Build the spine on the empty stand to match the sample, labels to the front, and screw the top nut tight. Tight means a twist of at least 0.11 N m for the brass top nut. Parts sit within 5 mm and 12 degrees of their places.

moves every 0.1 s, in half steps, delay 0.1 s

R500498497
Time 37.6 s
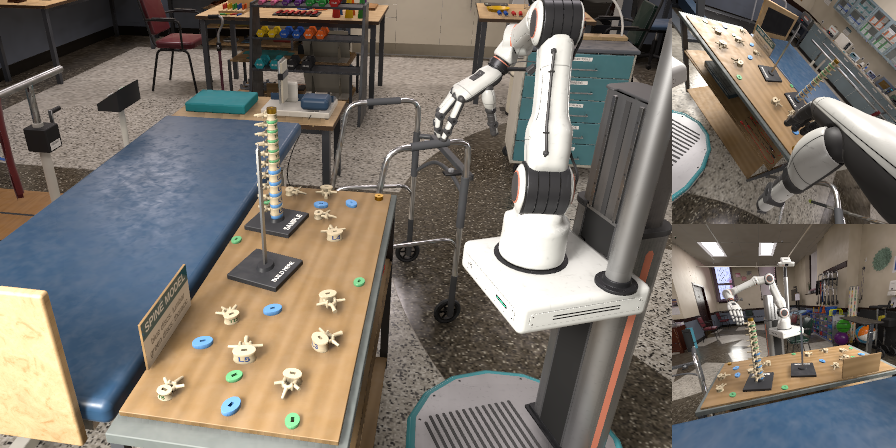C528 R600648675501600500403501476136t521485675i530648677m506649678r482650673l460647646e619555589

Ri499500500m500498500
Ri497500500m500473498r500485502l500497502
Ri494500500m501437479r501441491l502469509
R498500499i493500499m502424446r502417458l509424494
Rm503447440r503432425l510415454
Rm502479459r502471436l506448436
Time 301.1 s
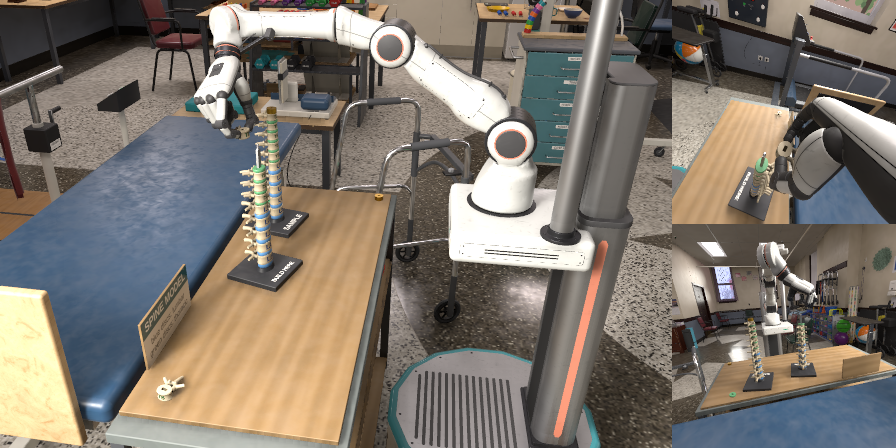C528 R445622599531594485457500410016t524540655i525592656m509564589r486561579l469559572e534570613

R504498495502498501500
hold
hold
hold
R512498497500496500500
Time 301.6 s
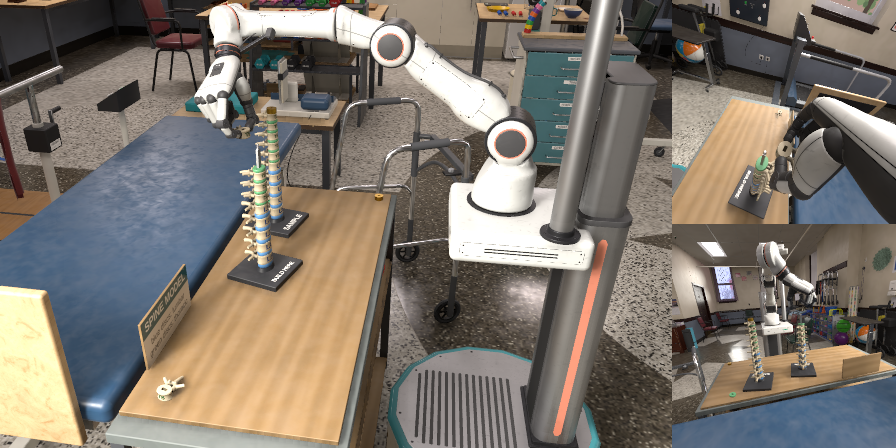C528 R445622599531594486458500409016t524540655i525592656m509564589r486561579l469559572e535570614

R523500492500490500500
R534502488502488501500
R539506487502486501500
R533508489
R519512494
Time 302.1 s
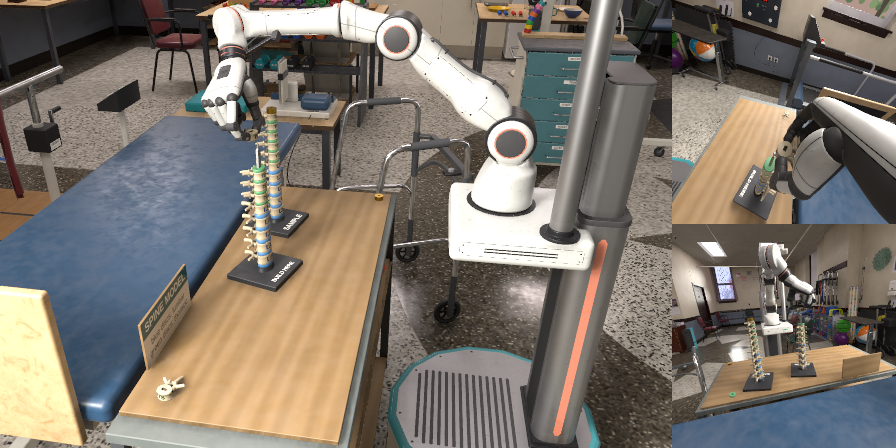C528 R451623597531594489466501406016t524540655i525592656m509564589r486561579l469559572e538564612

R508514499
R504512501
R503510500
R503508500
R503504500
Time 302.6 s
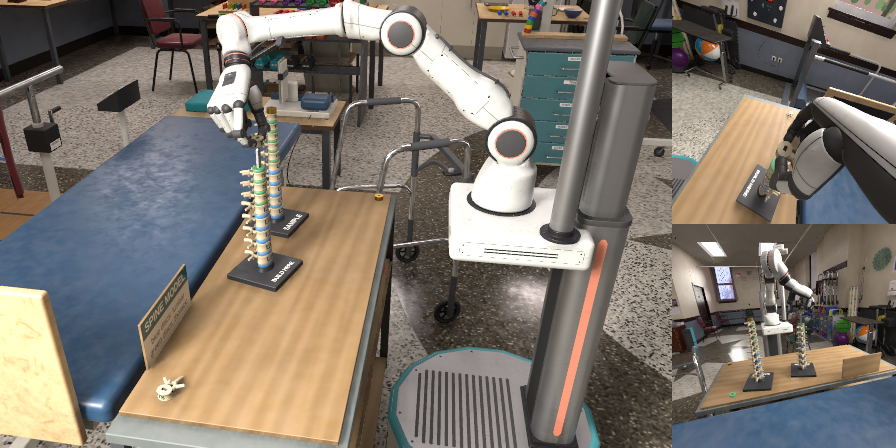C528 R453627596532594490467501406016t524540655i525592656m509564589r486561579l469559572e540562611

hold
hold
hold
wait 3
R503506500
R503514500
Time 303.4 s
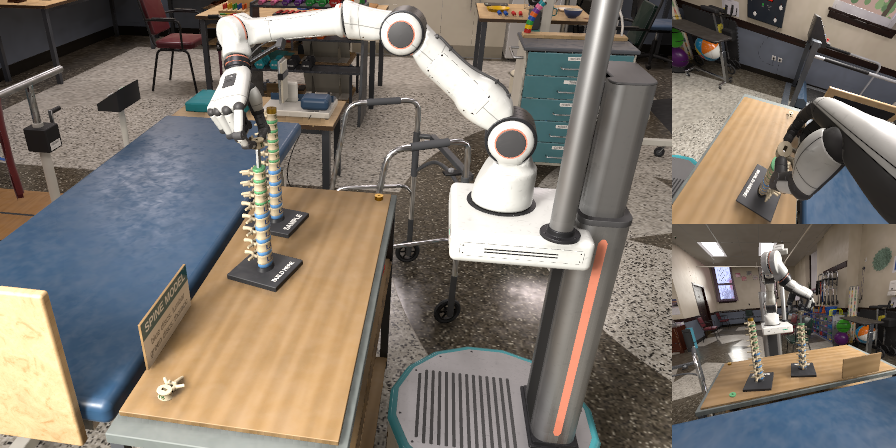C528 R453628596532594490467501406016t524540655i525592656m509564589r486561579l469559572e540562611

R503522500
R503526500
R503536500
R502544501
R503538500
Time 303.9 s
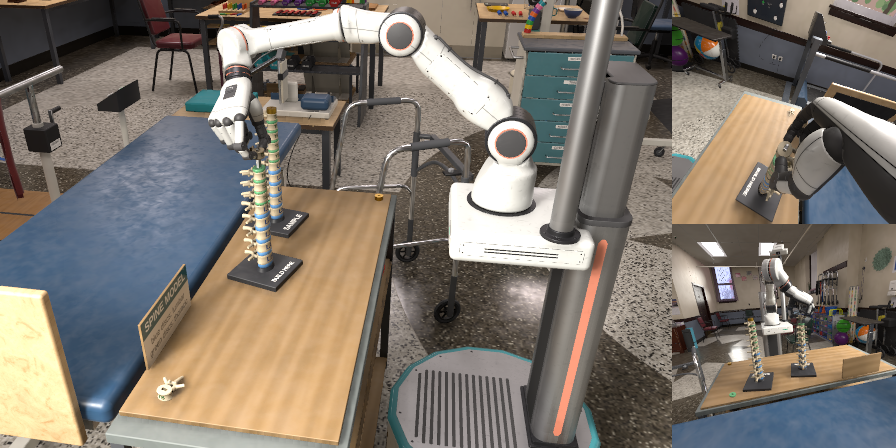C528 R453636596532594490467501406016t524540655i525592656m509564589r486561579l469559572e539563611

R503524500t501504499
R503510500t500501500i500499500
Rt500499500i500501500
Rt500499500i500501500
Rt500498500i500502500
Rt500498500i500503500
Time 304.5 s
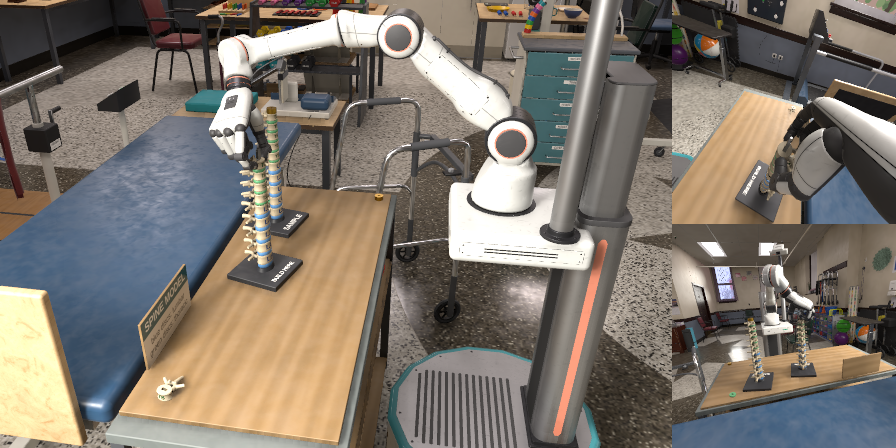C528 R453641596532594490467501406019t524538655i524593657m509564589r486561579l469559572e539564611

R502498501t500497500i500503500
hold
R502496501t500499500i500502500m500498507r500500504l500499502
R500482503m500499508r500499506l501497508
R495466506t500502500i500499500m500500508r500497510l501498505
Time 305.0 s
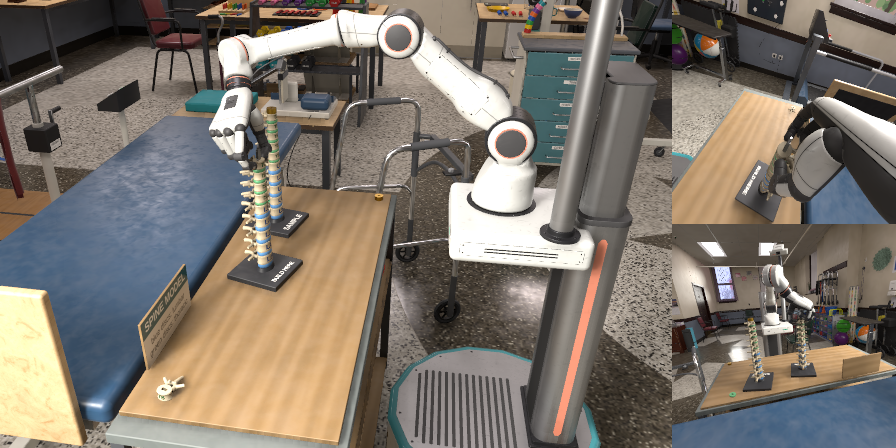C528 R453640596532594490467501406023t524535655i524597657m509563593r486561582l469558574e539564611

R486452522502506504500m500500508r500498506l502497505
R475446544504512505500m500499507l501498504
R467448575506522509500m500499506r500500503
R464462600508530513500l500500503
R466470614508536516500r500500503
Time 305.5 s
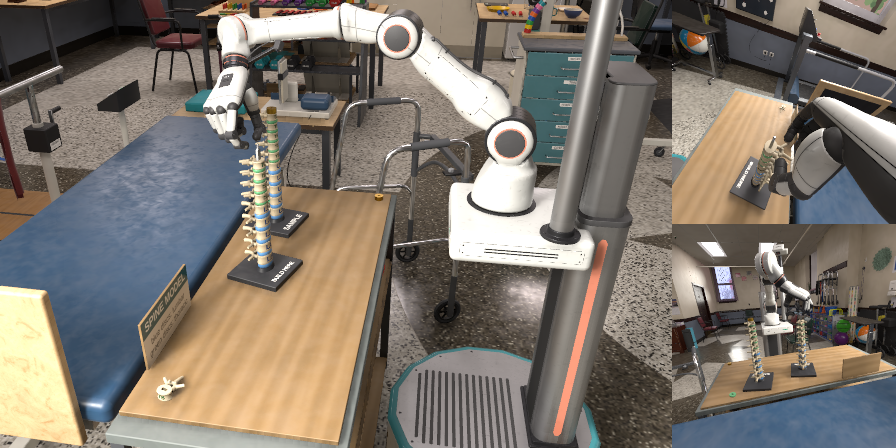C528 R446628608526596490456502410020t524537655i524596657m509562605r486559591l470554582e539565617

R469474621509538519500r500499502l500501502
R469476624507538520500
R470476622509540521500r500499501
R472476623509540521500
R474474620508538523500
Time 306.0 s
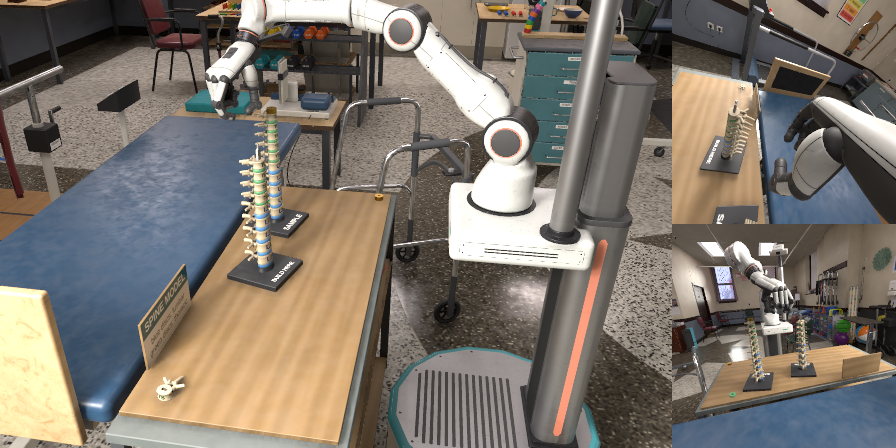C528 R436622640506599491428498431020t524538655i524596657m509562605r486557594l470555584e546562627

R474478624506540522500
R475486626505540524500
R481508617503540520500
R487530609499540514500
R495562595494538508500
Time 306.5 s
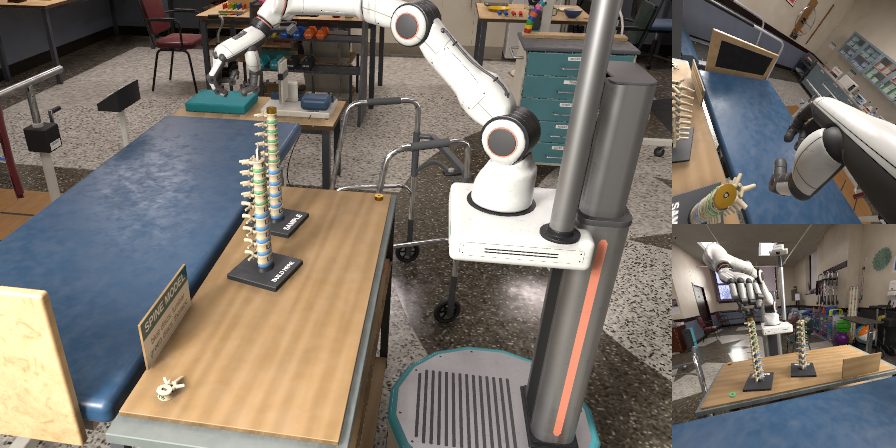C528 R429619669488599494411487457020t524538655i524596657m509562605r486557594l470555584e550562633

R506588584490536503500
R515608571487536501500
R519614559487536498500
R526620549484536495500
R530620544484536495500
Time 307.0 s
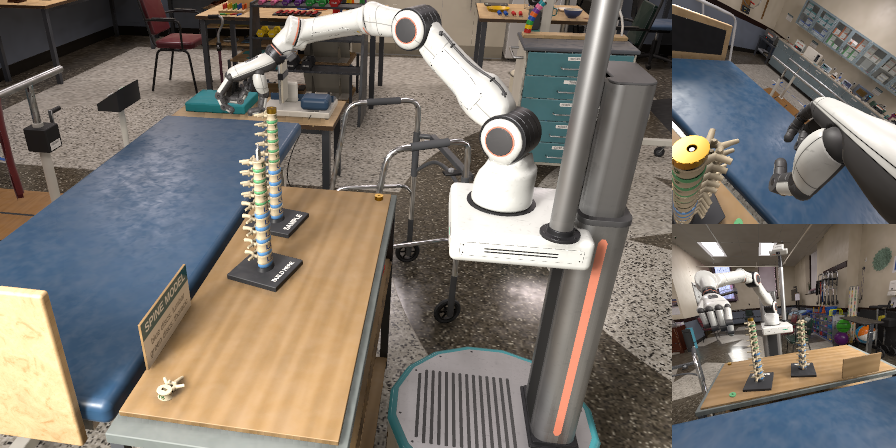C528 R430642690484598488402483490020t524538655i524596657m509562605r486557594l470555584e551567641

R534620542484536495500
R538620540485538494500
R542620538485540494500
R547618534485540494500
R551616532486540492500
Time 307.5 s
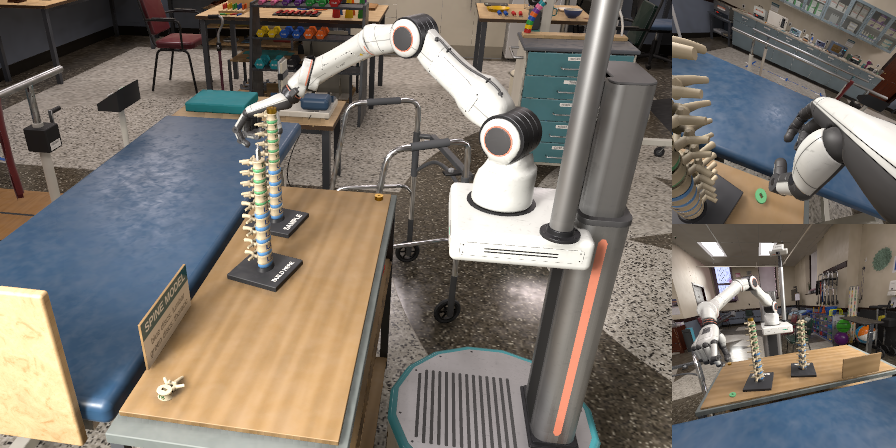C528 R440677702483596476405491530020t524538655i524596657m509562605r486557594l470555584e551575648

R550612527488538493500
R543600516492530494500
R532584506495522494500
R515562496498512496500
R505546489
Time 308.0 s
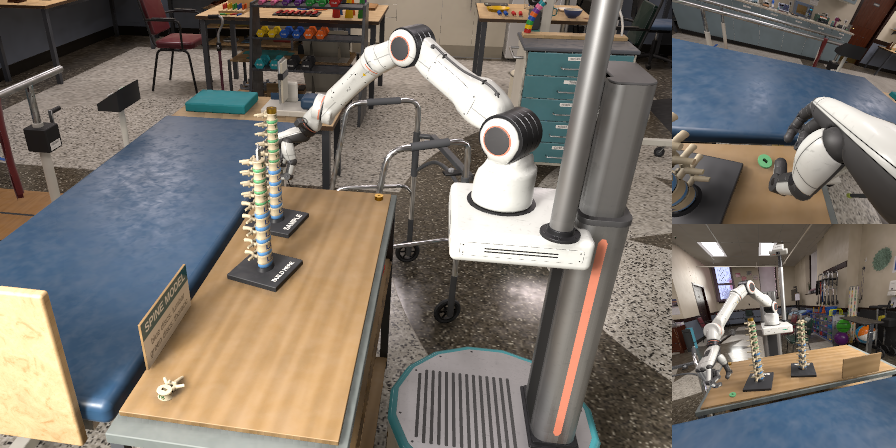C528 R450703707481594471416500555020t524538655i524596657m509562605r486557594l470555584e549582653

R501524491
hold
hold
hold
R501498498500502500500
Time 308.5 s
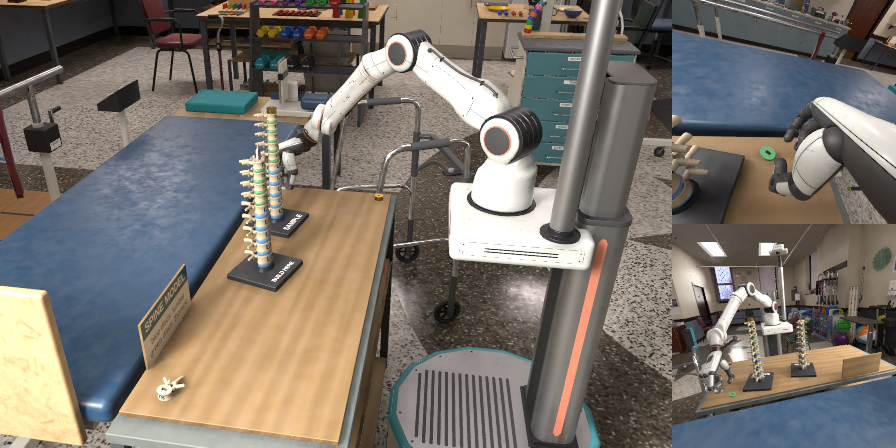C528 R450708706481594471417500555020t524538655i524596657m509562605r486557594l470555584e549583653

hold
R498500493
R491506486
R484518478
R478530472
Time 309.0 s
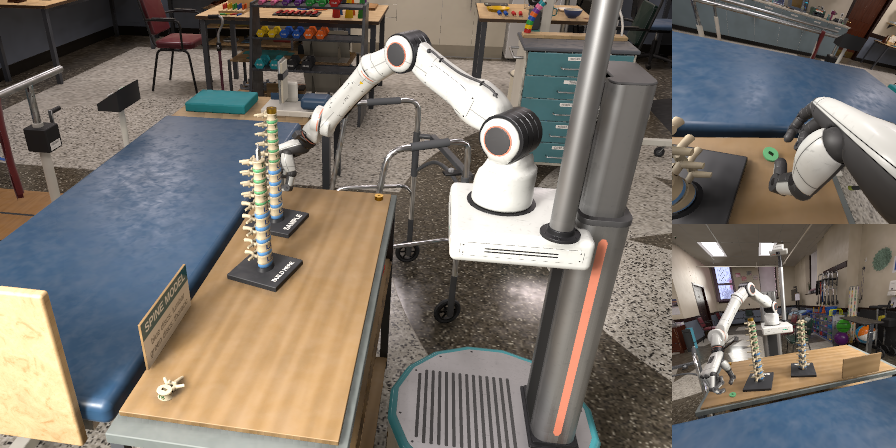C528 R448709704480594471417500556020t524538655i524596657m509562605r486557594l470555584e548583652

R482534474
R491530486
R497518498t500505500i500495500
R501510498
Ri500495500
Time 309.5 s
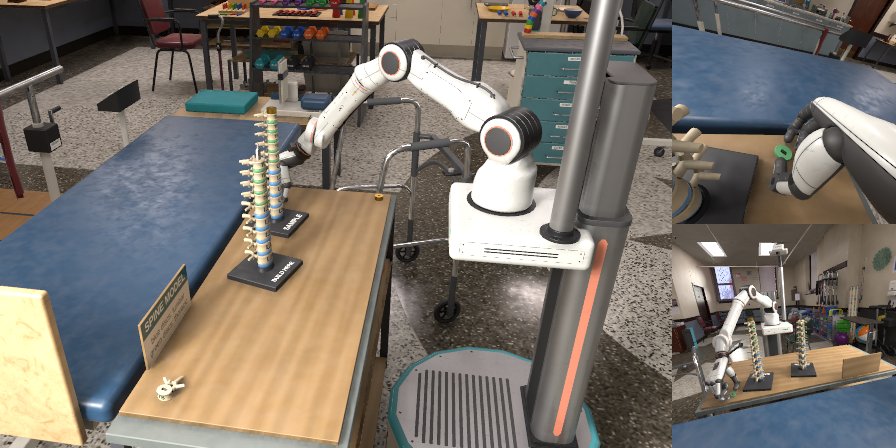C528 R445717701481594471417500556015t524541655i524592657m509562605r486557594l470555584e544589652

Rt500502500i500495500
Ri500495500
Rt500502500i501494500
Rt500503500i501494500
Rt500501499i500498499
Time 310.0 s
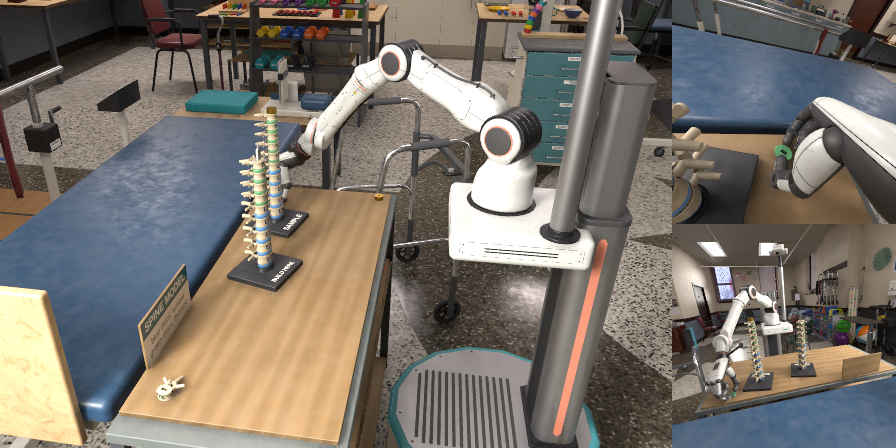C528 R445717701480594471417500556010t524543656i525587658m509562605r486557594l470555584e544589652

Rt501503498i501496497m500500497r500500497l501501497
Rt501506497i501495496m500499495r500500496l501501496
Rr500500496
Rt501508497i501493497m500500495r500500496l501501496
Rm500500495r500500496
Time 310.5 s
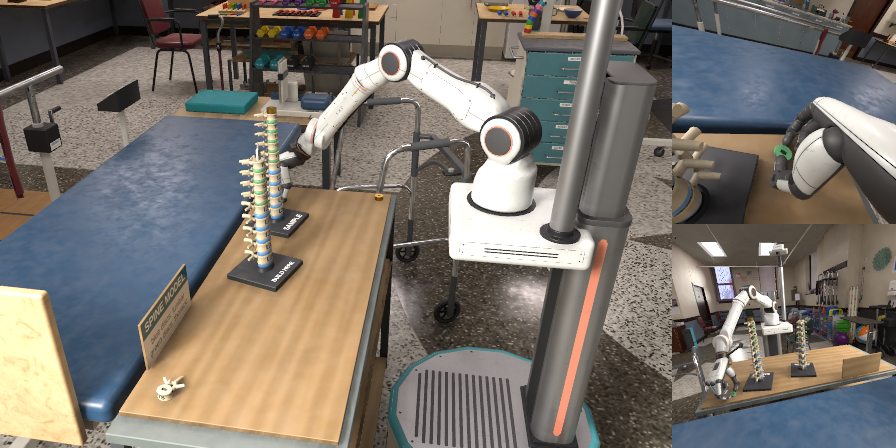C528 R445717700480594471417500556010t525542655i525587657m509561600r486557589l470556580e544589652

R500498497m500500496r500500496l500501497
Rm500500496r499501496l500501497
Rm500500496r499501496l500501497
Rm500500496r500501496l500501497
Rm500501497r500501497l500501497
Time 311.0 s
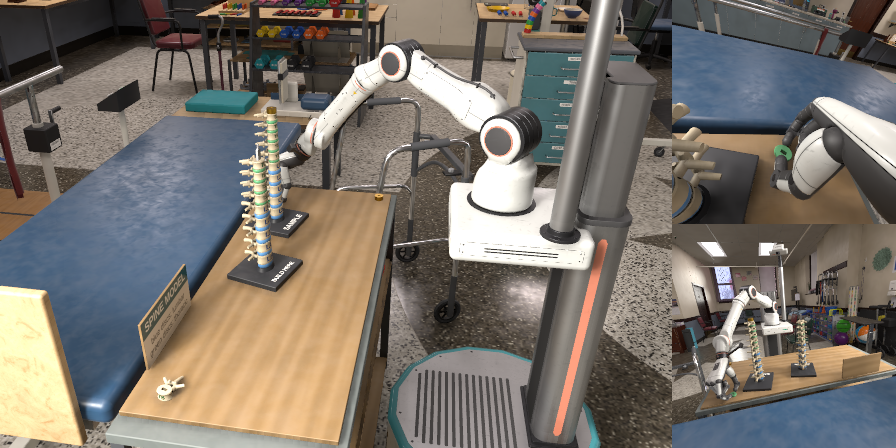C528 R444717700480594471417500556010t525542655i525587657m509562593r486558583l469558575e544589652

R501494498
R501478498m500502498r499502498
R500456500
R498424503500500503500
R495396504499498504500
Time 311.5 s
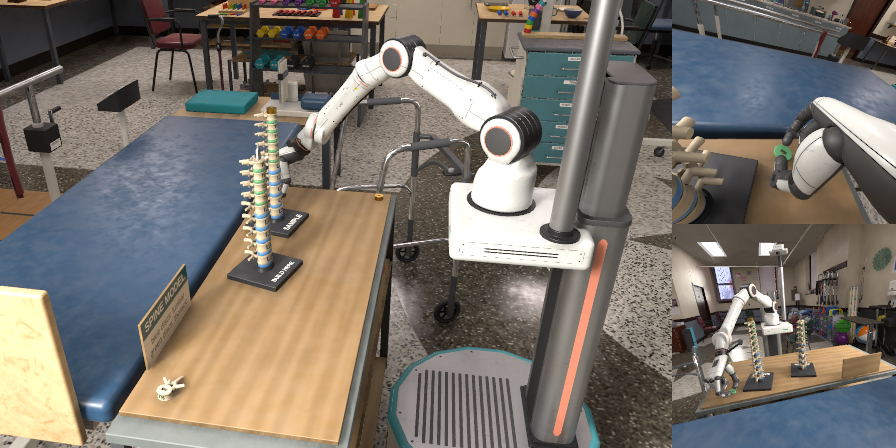C528 R444711701480594472417499556011t525542655i525587657m509564589r486560580l469559572e545586651

R494374505499498509500
R491368506497498510500
R489368505497498510500
R488366503499498512500
R486366495501498513500
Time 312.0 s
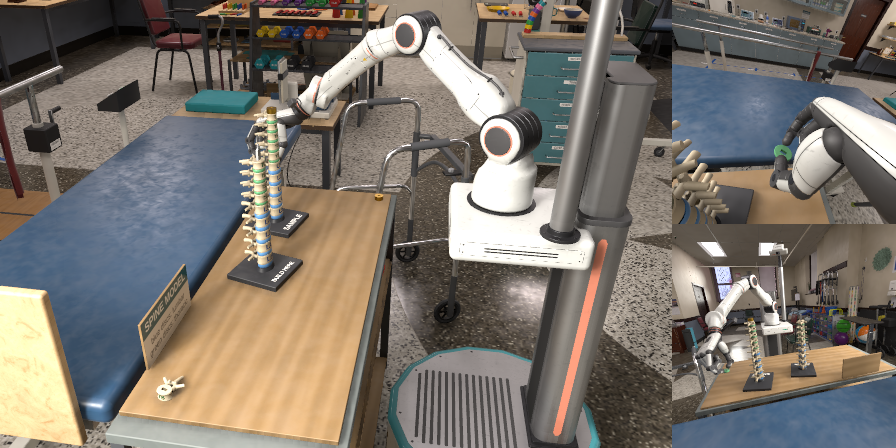C528 R440674702471591471417491555011t525542655i525586657m509564589r485560580l469559572e554567645

R484366488502498514500
R480370480503496512500
R477372473505496511500
R475372462506496509500
R477376451506496509500
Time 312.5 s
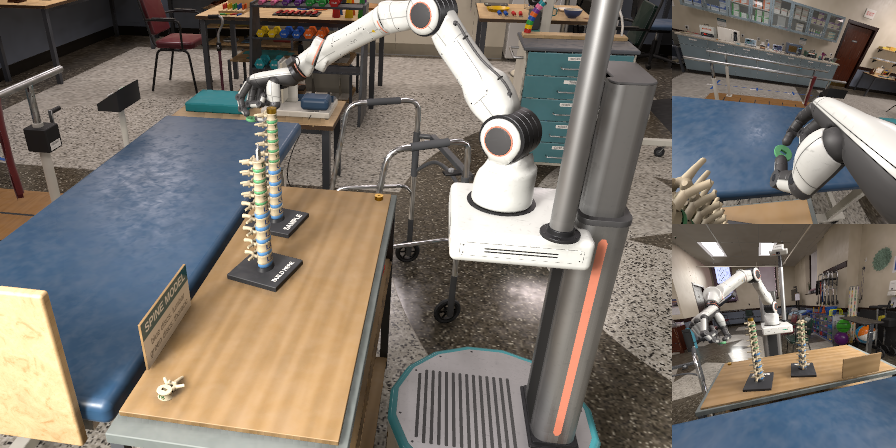C528 R435642698463589474417481553011t525542655i525587657m509564589r485560580l469559572e560557638

R478386435507494508500
R487400419506492505500
R499426400503488500500
R512450385499486494500
R522476378498484489500
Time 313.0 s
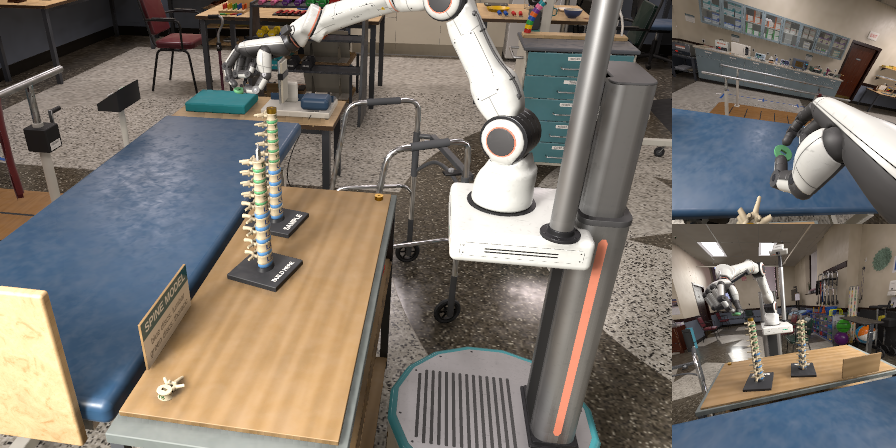C528 R432616674462589475414476545011t525542655i525586657m509564589r485560580l469559572e569544621

R530492374498482486500
R535502370496482485500
R537504371496482485500
R540504373496480485500
R542504375496480485500
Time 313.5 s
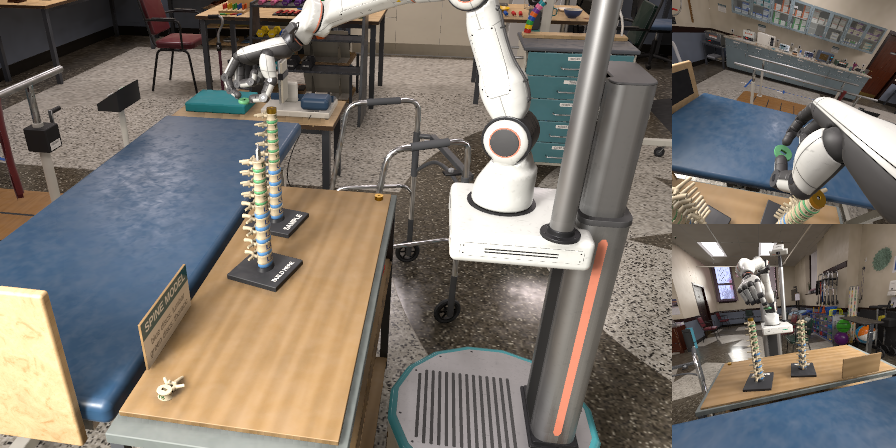C528 R440615643476592470407486533011t525542655i525586657m509564589r485560580l469559572e577538611

R546506375497482483500
R548510379499482484500
R542516395499484487500
R532520415497488490500
R520522435498492493500
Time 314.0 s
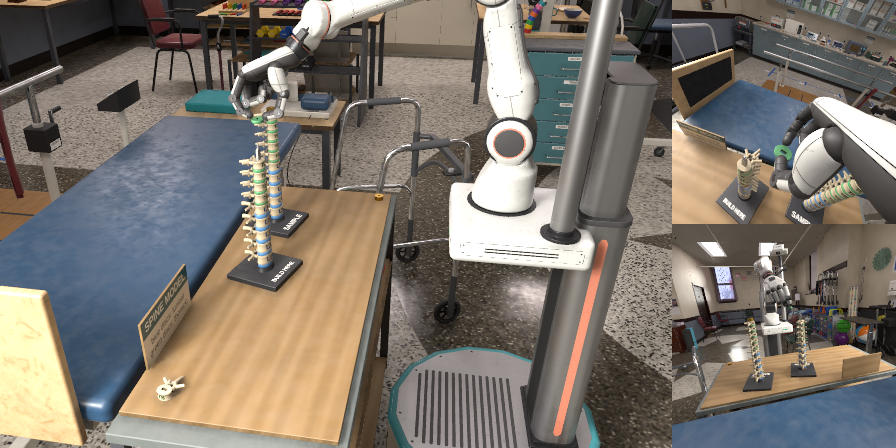C528 R452618612491594467402498519011t525542655i525586657m509564589r485560580l469559572e586534602

R507520456
R502512477
hold
hold
hold
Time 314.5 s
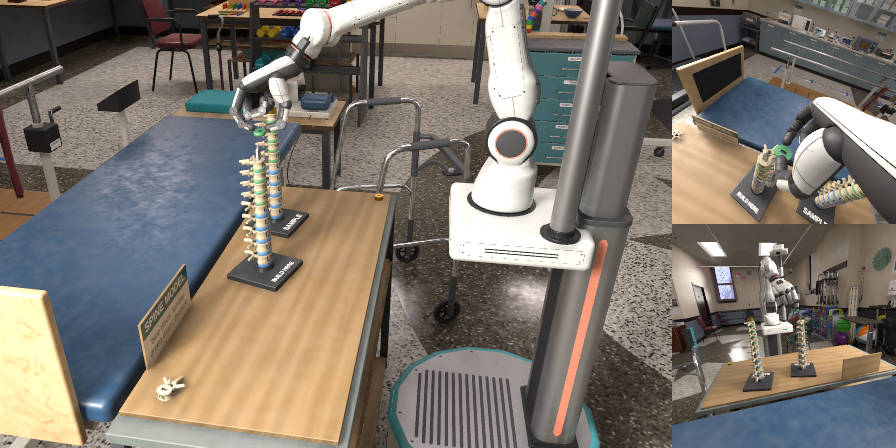C528 R453622603494594466401500517011t525542655i525586657m509564589r485560580l469559572e587533600

hold
R502500501
R502500504
hold
hold
hold
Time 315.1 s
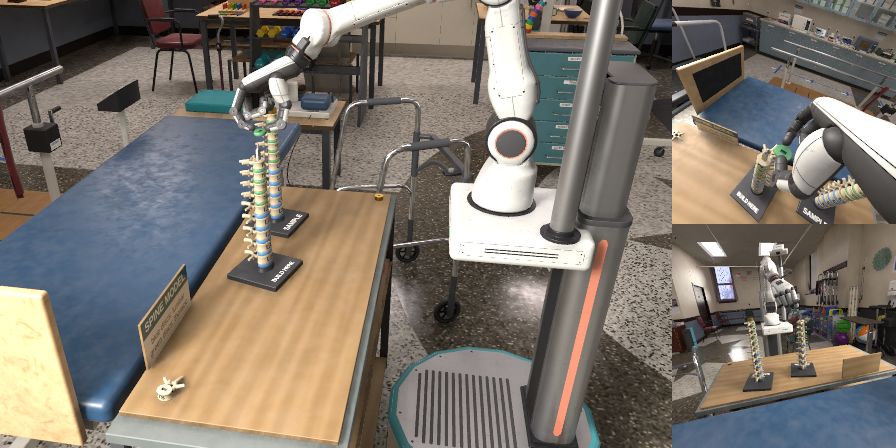C528 R453622604494594466401500517011t525542655i525586657m509564589r485560580l469559572e587534600

R501500488500502500500
R499502474500504497500
R499506464500504497500
R498508462
R502512474500502500500
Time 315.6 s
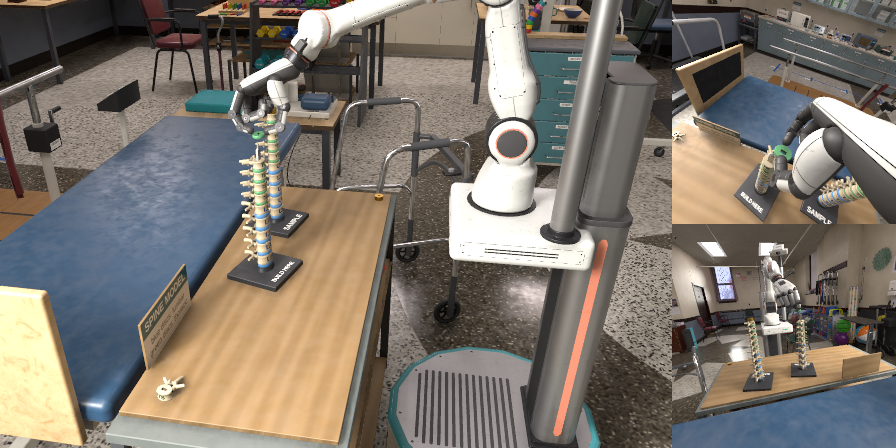C528 R452623599495594466402501519011t525542655i525586657m509564589r485560580l469559572e587534599

R501512491
R501510498
R502508501
R502506501
hold
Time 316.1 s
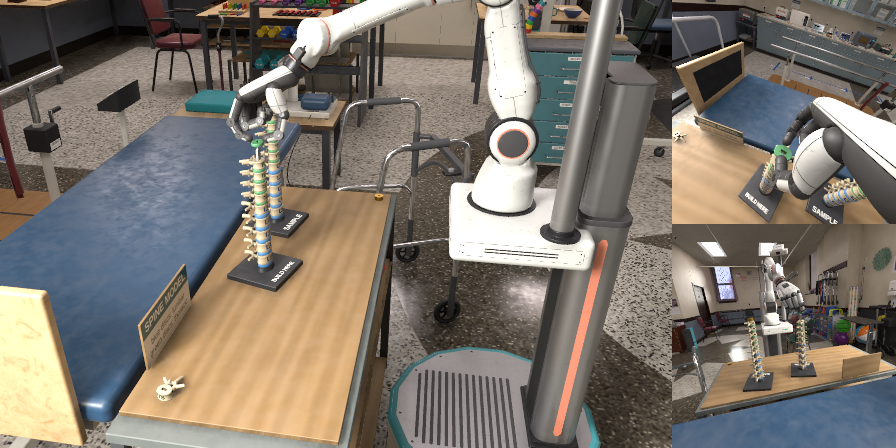C528 R452626596495594466402501520011t525542655i525586657m509564589r485560580l469559572e586534599

hold
hold
R504504501
R504512501
R502516501
R502518501t500507497i501494498r500501499
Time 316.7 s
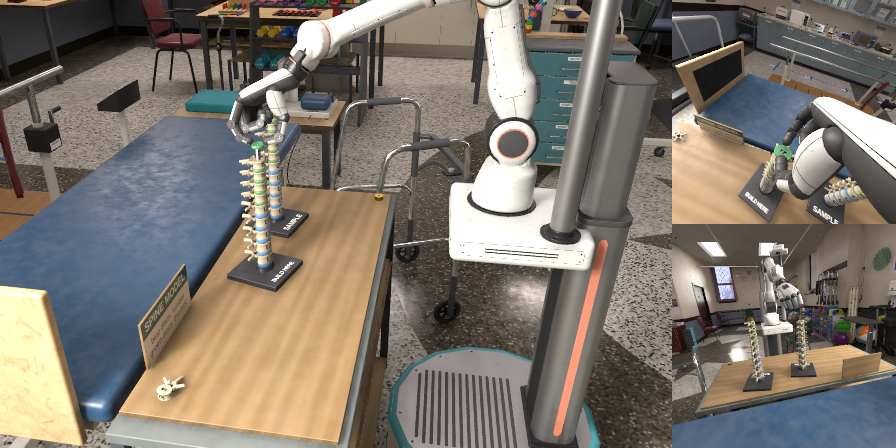C528 R452628596495594466402502520011t525542655i525587657m509564589r485560580l469559572e585534599

R502520501t500506498i501495499
R503524500r500501500
R502522501
R502516501t500504498i500496498
R502508501t500501499i500499499
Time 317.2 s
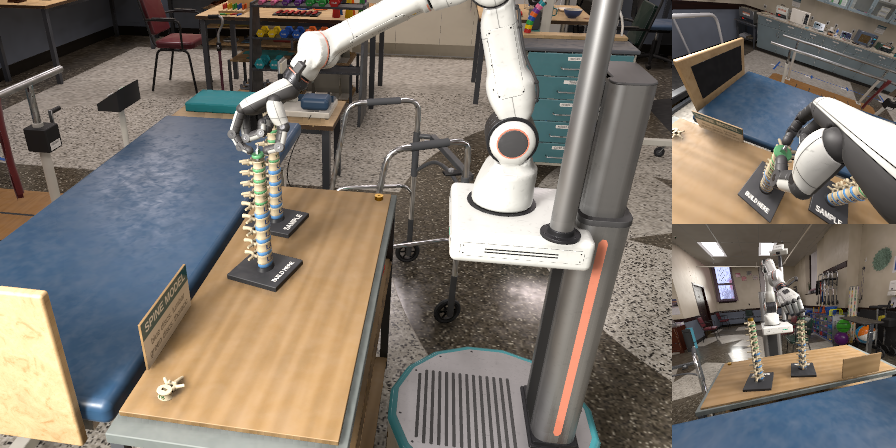C528 R452634596495594466402502520011t525543655i525587658m509564589r486561580l469559572e583534599

Rt500499500i500501500
R504500501t500499500i500502500
Rt500498500i500503500
R502498501t499495500i499507500m500499505r500498503l500499502
Ri499507499m500498510r500496505l501497508
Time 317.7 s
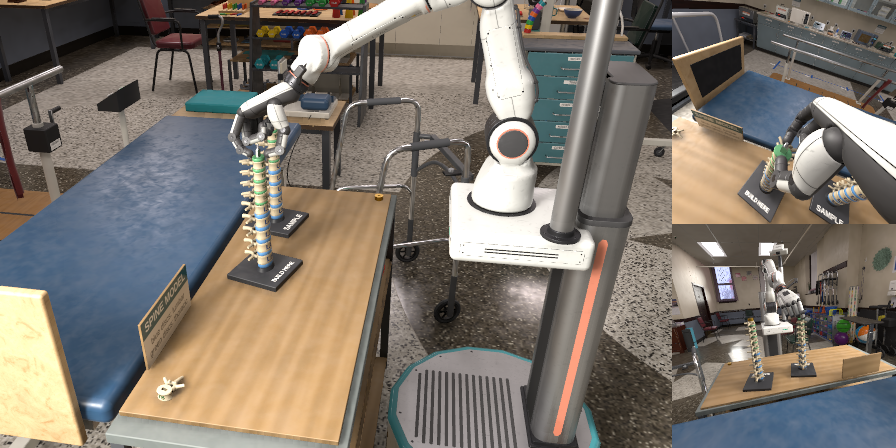C528 R452635596494594466402501520014t524541655i525589657m509564589r486561580l469559572e583534599

Rt500498500m500498511r500498509l500498505
Rm500500508r500499507l502497505
R503494500m500500506r500500506l501498504
R502480501i500499500
R500466500r500500503l500500503
